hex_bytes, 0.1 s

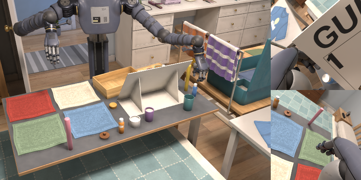R -418 711 1457, 0 100 0, 23 0 -97, 96, tips 15 -12 123, 21 106 124, 4 106 125, -13 107 122, -28 104 102. L 406 867 1545, -8 98 17, -42 -19 89, 38, tips 15 -20 124, 24 -73 125, 7 -73 125, -10 -40 66, -21 -40 59. Base. Camera 1004, 2 53 85, 100 -3 0

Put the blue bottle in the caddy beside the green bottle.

8008008008008008000008008008008008008008008008008008008008008008007FF7F582A8008008009AC800800800800800800800800800800800800800800800800800800
